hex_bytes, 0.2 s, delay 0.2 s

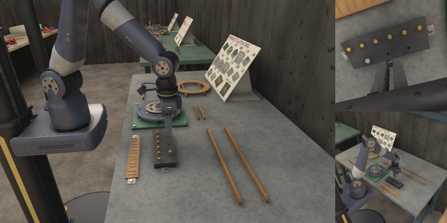R -9 411 677, 0 100 1, -8 -1 100, 10. Base. Camera 498, -1 46 89, 100 3 0

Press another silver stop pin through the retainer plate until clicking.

800A3D7F3800800800FF5800800800
